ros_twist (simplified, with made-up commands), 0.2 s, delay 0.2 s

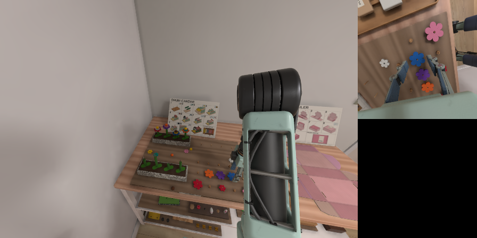R 449 -65 69, 0 0 -100, -100 -3 0, 62. Base. Camera 5 156 720, 79 19 -58, 24 -97 0

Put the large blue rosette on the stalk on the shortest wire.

twist: {linear: {x: 0.000, y: -0.001, z: -0.010}, angular: {x: 0.00, y: 0.00, z: 0.00}}
gripper: {position: 0.062}
cmd_vel: {linear: {x: 0.000, y: 0.000}, angular: {z: 0.00}}
